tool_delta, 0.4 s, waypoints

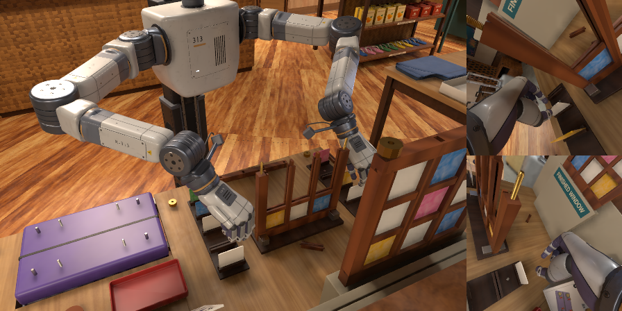R -8 567 471, 0 100 0, 89 0 -46, 9, tips 15 29 125, 15 64 126, 6 43 74, -10 40 66, -22 40 59. L 339 622 702, 24 97 10, -38 0 92, 5, tips 15 -32 124, 16 -62 126, 6 -43 74, -10 -40 66, -22 -39 60. Base. Camera 719, -2 60 80, 100 3 0

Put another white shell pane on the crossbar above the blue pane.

R500500501500500500499t500500500i500499500m500500500r500500499l500500500 L506500523500501500495t500495500i500506500m500500501r500500501l500500501 B500500500
